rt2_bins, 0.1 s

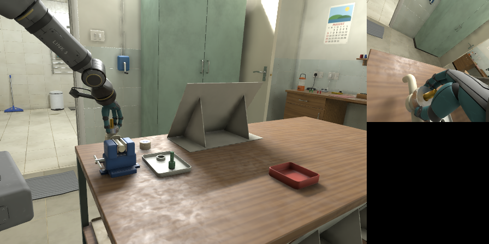R 458 92 115, -1 0 -100, 86 52 -1, 36, tips 11 14 104, 20 62 105, 5 63 105. Base. Camera 92 -649 350, 66 71 -25, 74 -68 4

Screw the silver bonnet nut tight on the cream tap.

0 129 128 128 127 129 115 188 128 128 128 128 128 128 128 128 128 128 128 128
